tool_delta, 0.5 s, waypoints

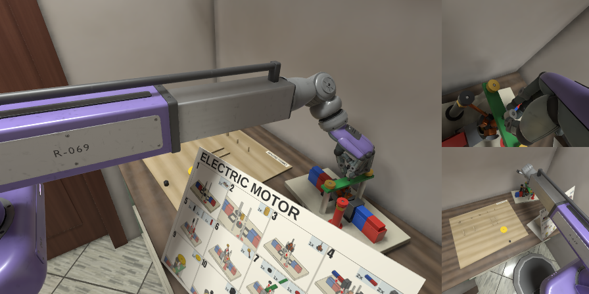R 315 435 510, 1 100 -4, 83 -3 -56, 6, tips 15 37 121, 23 60 122, 6 56 123, -8 29 64, -17 31 56. Base. Camera 584, -2 57 82, 100 3 0

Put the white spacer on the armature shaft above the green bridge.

R500500513500500500494t500511496i499494498m500493496r500500499l501500501 B500500500
